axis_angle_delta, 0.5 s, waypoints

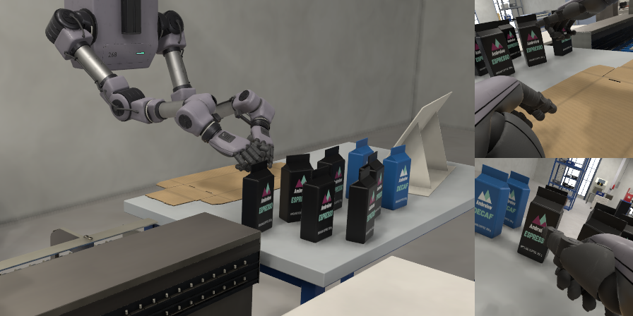R 750 -104 886, 20 35 -92, 97 9 24, 0, tips 64 96 80, 23 62 93, 5 63 97, -12 59 92, -30 54 79. L 573 93 840, -6 -49 -87, -88 44 -18, 96, tips 12 8 123, 26 -104 125, 5 -107 125, -16 -103 122, -40 -102 103. Base. Camera 1880 -1417 1354, -65 72 -24, 74 67 3

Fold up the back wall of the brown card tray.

right position: 0.0 0.0 0.0; thumb: 0.0 0.0 0.0; index: 0.0 0.0 0.0; middle: 0.0 0.0 -0.1; ring: 0.0 0.0 0.0; little: 0.0 0.0 0.0
left position: -4.8 -1.2 0.6; rotation: -0.02 -0.42 -0.91 23.6; gripper: 9.6; thumb: 0.3 0.4 0.0; index: 0.0 -0.2 0.0; middle: 0.0 0.0 0.1; ring: 0.0 -0.3 -0.1; little: 0.0 0.0 0.0
